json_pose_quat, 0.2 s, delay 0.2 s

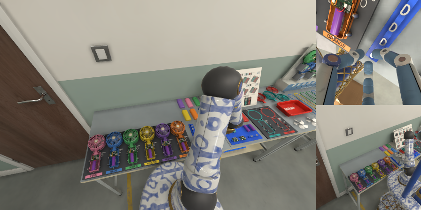R 302 -185 42, 3 38 -93, -6 -92 -38, 17, tips 0 -17 147, 14 8 147, -14 8 147. Base. Camera 40 135 730, 67 -14 -73, -20 -98 0
{"arm": {"position": [0.302, -0.185, 0.042], "rotation": [0.193, -0.981, 0.034, -0.008], "gripper": 0.017, "thumb": [0.000, -0.017, 0.147], "index": [0.014, 0.008, 0.147], "middle": [-0.014, 0.008, 0.147]}, "base": [0.000, 0.000, 0.000]}

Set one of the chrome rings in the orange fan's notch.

{"arm": {"position": [0.303, -0.184, 0.035], "index": [0.015, 0.008, 0.147], "middle": [-0.014, 0.009, 0.147]}}
